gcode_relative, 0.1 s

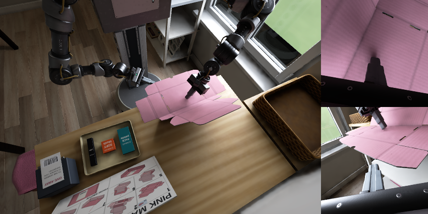R 314 -6 -17, 61 76 -24, 78 -63 0, 0. L 499 130 18, 10 -49 -86, -98 -19 0, 0. Base. Camera 796 -209 720, -38 22 -90, 42 91 4

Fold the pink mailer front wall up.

T1 G91 G1 X9.8 Y6.0 Z2.0 A0.0 B0.0 C0.0 S0.2
